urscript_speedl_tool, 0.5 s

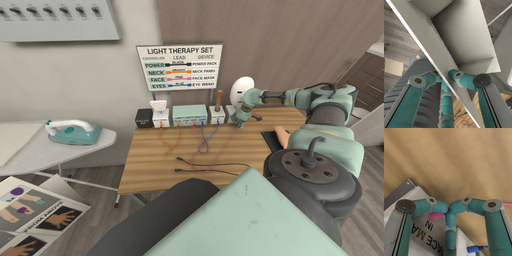R 298 599 575, 0 99 17, -88 8 -48, 3, tips 0 -8 132, 9 6 132, -5 8 132. L -533 317 -58, -3 100 3, -82 -4 57, 0, tips 0 9 145, 5 -4 145, -5 -5 145. Base. Head -35 48. Camera 1483, 0 74 67, 100 0 0

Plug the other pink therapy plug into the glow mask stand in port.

speedl(in_tool([0.006, 0.002, -0.002, 0.00, 0.00, 0.00]), a=5) # right
rq_move(255) # right
set_thumb([0.000, 0.000, 0.000]) # right
set_index([0.000, 0.000, 0.000]) # right
set_middle([0.000, 0.000, 0.000]) # right
speedl(in_tool([0.001, 0.000, 0.000, 0.00, 0.00, 0.00]), a=5) # left
rq_move(202) # left
set_thumb([0.000, 0.000, 0.000]) # left
set_index([0.000, 0.000, 0.000]) # left
set_middle([0.000, 0.000, 0.000]) # left
set_base([0.000, 0.000, 0.000])
set_head([0.00, 0.00])
